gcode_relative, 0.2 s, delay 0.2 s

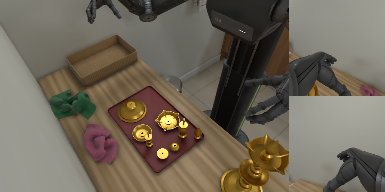R 535 -221 1342, 19 85 -49, 95 -2 32, 81, tips 13 -10 103, 18 89 104, 3 90 105, -11 90 102, -24 88 86. L 446 295 1299, 48 -66 -58, -79 -61 4, 81, tips 13 10 103, 18 -89 104, 3 -89 105, -11 -90 102, -24 -88 86. Base. Camera 815 431 1696, -34 -57 -75, -80 59 -8

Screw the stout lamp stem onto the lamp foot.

T1 G91 G1 X-5.0 Y27.9 Z11.3 A10.8 B5.8 C4.7 S80.6
